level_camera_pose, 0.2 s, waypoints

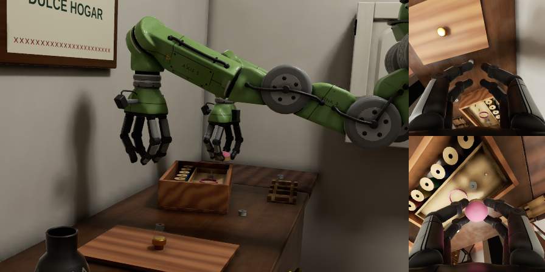R 65 236 1330, 1 100 1, 71 -1 71, 26, tips 19 -22 146, 18 20 146, -18 20 146, -18 -22 146. L -121 190 1004, 0 100 0, -82 0 58, 13, tips 18 14 146, 18 -15 146, -18 -15 146, -18 14 147. Base. Camera 359, 1 14 99, 100 -5 0
R516559582501600501571499571026t500500500i500500500m500500500r500500500 L470548501500600500418500558013t500500500i500500500m500500500r500500500 B500500500

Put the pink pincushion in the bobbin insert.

R511559578500600500561500579011t500507498i500488496m500489496r500512496 L470548501500600500418500558012t500499500
